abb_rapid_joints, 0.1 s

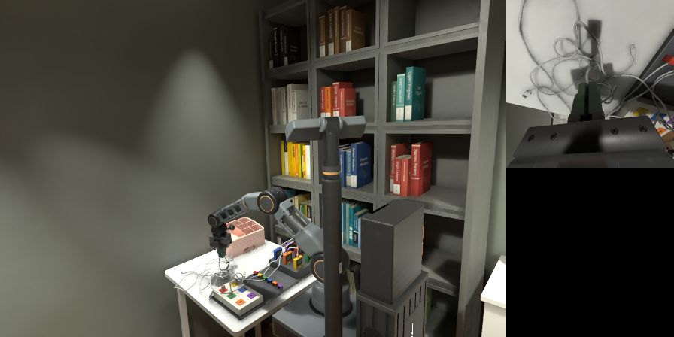R joints -12 42 77 -5 60 77, 604 101 108, 4 -7 -100, -88 -47 0, 3. Torso joints 400. Base. Camera -495 832 762, 74 -65 -18, -67 -74 -6
MoveAbsJ [-12.0,41.8,76.5,-5.1,60.4,76.5], vmax, fine, tool0;
g_MoveTo 3.2;
Set_torso [399.9];
Set_base [0.0,0.0,0.0];

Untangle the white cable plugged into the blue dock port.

MoveAbsJ [-13.6,46.0,72.1,-4.5,61.9,94.8], vmax, fine, tool0;
g_MoveTo 0.4;
